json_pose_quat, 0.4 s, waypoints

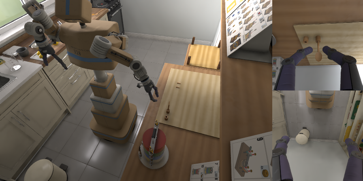R 344 -29 393, 0 0 -100, 0 100 0, 126, tips 0 -74 146, 0 74 147. L 230 587 149, 1 45 -89, -100 1 0, 22, tips 0 20 146, 0 -19 147. Base. Camera 879 725 957, -62 -27 -74, -32 94 -7
{"right": {"position": [0.344, -0.029, 0.393], "rotation": [0.001, 0.000, -1.000, 0.001], "gripper": 0.126, "thumb": [0.000, -0.074, 0.146], "index": [0.000, 0.074, 0.147]}, "left": {"position": [0.230, 0.587, 0.149], "rotation": [0.166, -0.683, 0.692, 0.163], "gripper": 0.022, "thumb": [0.000, 0.020, 0.146], "index": [0.000, -0.019, 0.147]}, "base": [0.000, 0.000, 0.000]}

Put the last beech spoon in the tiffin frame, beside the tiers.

{"right": {"position": [0.343, -0.029, 0.393]}, "left": {"position": [0.228, 0.627, 0.149], "rotation": [0.168, -0.683, 0.692, 0.163], "index": [0.000, -0.018, 0.146]}, "base": [-0.001, 0.000, 0.000]}
